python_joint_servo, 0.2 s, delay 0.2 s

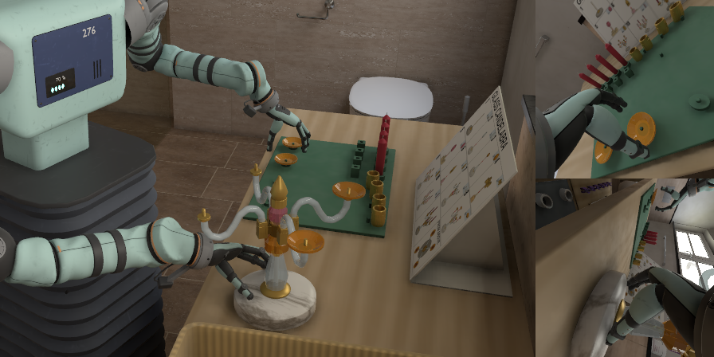R joints 40 29 -68 93 3 -26 -5, 468 35 36, 80 14 -58, -12 99 8, 80, tips 2 -6 103, 13 87 104, 3 85 105. L joints -36 38 22 124 44 -71 58, 237 509 57, 0 0 -100, -81 -59 0, 72, tips 13 3 105, 20 -82 105, 6 -81 105. Torso joints 291. Base. Camera 1036 -834 818, -47 74 -48, 84 55 2
right.servo_j([0.691, 0.501, -1.195, 1.629, 0.060, -0.457, -0.079])
right.gripper.move(0.080)
right.move_thumb(0.002, -0.006, 0.103)
right.move_index(0.013, 0.087, 0.104)
right.move_middle(0.003, 0.085, 0.105)
left.servo_j([-0.622, 0.666, 0.383, 2.170, 0.775, -1.239, 1.014])
left.gripper.move(0.072)
left.move_thumb(0.013, 0.003, 0.105)
left.move_index(0.020, -0.082, 0.105)
left.move_middle(0.006, -0.081, 0.105)
torso.move(0.291)
base.move(0.000, 0.000, 0.000)

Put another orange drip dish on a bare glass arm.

right.servo_j([0.692, 0.496, -1.201, 1.610, 0.062, -0.451, -0.079])
right.gripper.move(0.078)
right.move_thumb(0.013, -0.006, 0.105)
right.move_index(0.018, 0.085, 0.105)
right.move_middle(0.003, 0.084, 0.105)
left.servo_j([-0.598, 0.627, 0.334, 2.102, 0.700, -1.167, 0.974])
